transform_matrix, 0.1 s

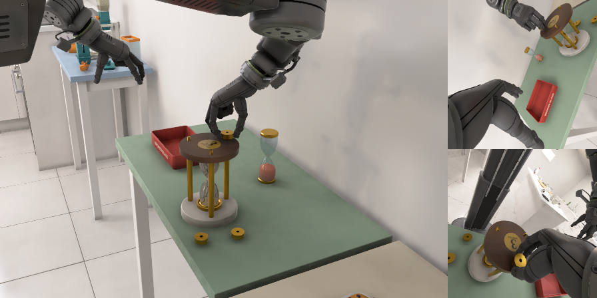R 480 -99 174, 0 0 -100, -69 72 0, 21, tips 12 22 105, 20 55 105, 4 55 105, -9 36 47, -18 35 43. L 432 211 229, 20 24 -95, -77 64 0, 81, tips 13 11 103, 20 -89 104, 5 -89 105, -8 -34 56, -18 -32 50. Base. Camera -127 -685 533, 65 63 -42, 70 -71 1
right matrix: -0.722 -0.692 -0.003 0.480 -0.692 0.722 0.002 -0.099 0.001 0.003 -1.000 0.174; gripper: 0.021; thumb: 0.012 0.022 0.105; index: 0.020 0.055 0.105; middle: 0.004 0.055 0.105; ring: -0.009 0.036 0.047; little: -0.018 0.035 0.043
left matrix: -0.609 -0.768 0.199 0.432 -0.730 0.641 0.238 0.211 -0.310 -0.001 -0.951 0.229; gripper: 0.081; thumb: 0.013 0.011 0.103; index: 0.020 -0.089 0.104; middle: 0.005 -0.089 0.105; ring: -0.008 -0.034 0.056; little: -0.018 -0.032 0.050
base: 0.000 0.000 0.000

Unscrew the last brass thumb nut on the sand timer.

right matrix: -0.908 -0.419 -0.003 0.479 -0.419 0.908 0.002 -0.098 0.002 0.003 -1.000 0.175; gripper: 0.024; thumb: 0.012 0.021 0.105; index: 0.020 0.057 0.105; middle: 0.004 0.057 0.105; little: -0.017 0.034 0.043
left matrix: -0.609 -0.768 0.199 0.432 -0.730 0.641 0.238 0.211 -0.311 0.000 -0.951 0.229; thumb: 0.013 0.010 0.103; index: 0.019 -0.089 0.104; ring: -0.008 -0.034 0.055; little: -0.017 -0.032 0.050
